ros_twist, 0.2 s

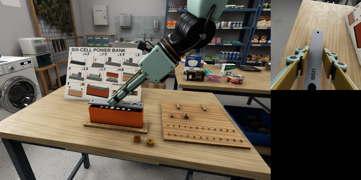R 711 -577 124, 71 1 -70, 0 -100 -1, 37. Base. Camera 552 -119 363, 17 -90 -40, -98 -19 1

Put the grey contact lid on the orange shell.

twist: {linear: {x: 0.001, y: 0.001, z: -0.030}, angular: {x: 0.00, y: 0.00, z: 0.00}}
gripper: {position: 0.028}
cmd_vel: {linear: {x: 0.000, y: 0.000}, angular: {z: 0.00}}
